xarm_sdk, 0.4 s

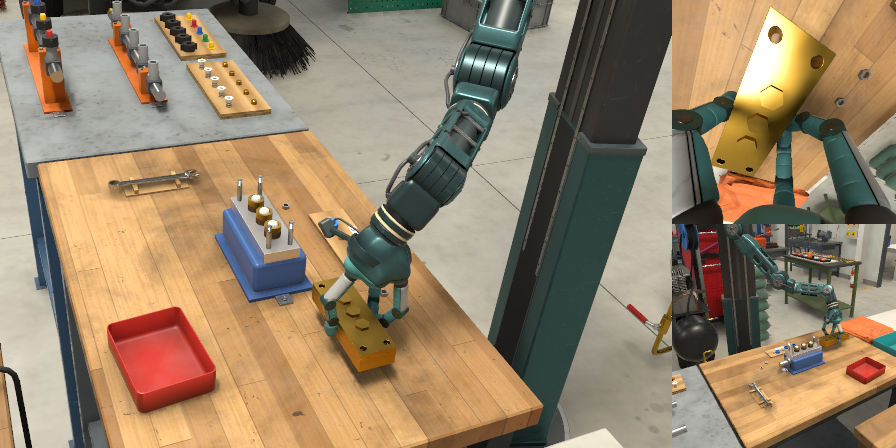R 370 444 54, -3 -5 -100, -95 -30 4, 34, tips 0 -63 152, 5 3 147, -6 3 147. Base. Camera 582 1321 807, -14 -82 -55, -99 10 9
arm.set_servo_cartesian([370.4, 444.4, 54.3, 177.7, -2.2, -72.7])
arm.set_gripper_position(195)
arm.move_thumb(0.0, -63.1, 151.8)
arm.move_index(5.3, 3.1, 147.0)
arm.move_middle(-5.6, 3.3, 146.8)
base.move(0.0, 0.0, 0.0)

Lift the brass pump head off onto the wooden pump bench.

arm.set_servo_cartesian([370.5, 445.0, 24.5, 179.0, -2.0, -72.8])
arm.set_gripper_position(174)
arm.move_thumb(0.0, -12.2, 139.8)
arm.move_index(-25.5, -14.8, 113.1)
arm.move_middle(24.2, -14.7, 113.9)
base.move(-0.1, 0.0, 0.0)
